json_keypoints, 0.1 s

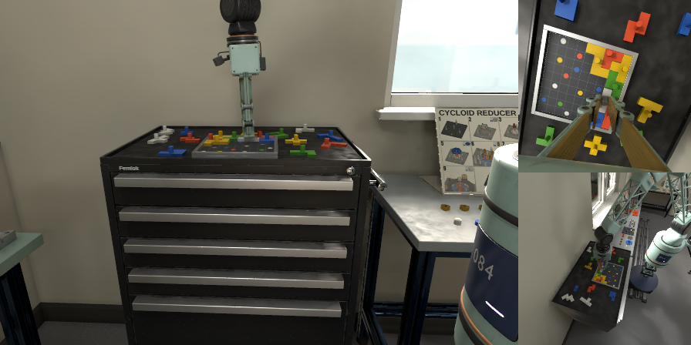R 537 -574 45, -5 -1 -100, 14 -99 0, 21. Base. Camera 454 425 232, 5 -95 -31, -100 -5 0
{"arm": {"points": [542.8, -572.2, 164.6, 533.8, -553.4, 44.7, 539.7, -593.6, 44.8]}, "base": [0.0, 0.0, 0.000]}

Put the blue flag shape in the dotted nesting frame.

{"arm": {"points": [542.7, -572.2, 169.1, 533.4, -550.6, 49.2, 540.1, -596.5, 49.4]}}
